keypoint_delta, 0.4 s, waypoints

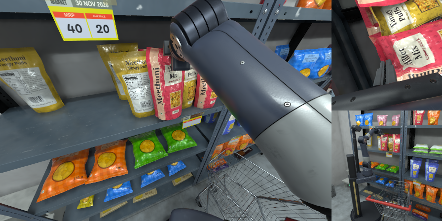R 30 78 424, -8 31 95, 3 95 -31, 2. Base. Head 13 38. Camera 1613, 0 61 79, 100 0 0

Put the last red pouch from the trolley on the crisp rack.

R492501522500502498500494502 B500500500 E499500
